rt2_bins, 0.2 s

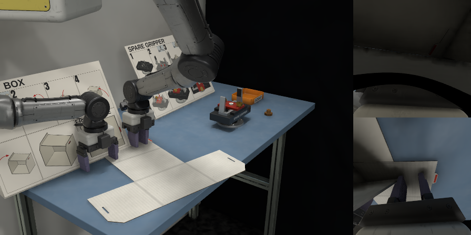R 432 -98 17, -6 2 -100, 84 -53 -6, 30. L 284 -22 15, 0 -2 -100, 84 -54 1, 92. Base. Camera -692 -475 584, 90 20 -38, 21 -98 0

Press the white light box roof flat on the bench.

0 127 128 128 129 129 128 164 128 128 127 127 130 127 0 128 128 128
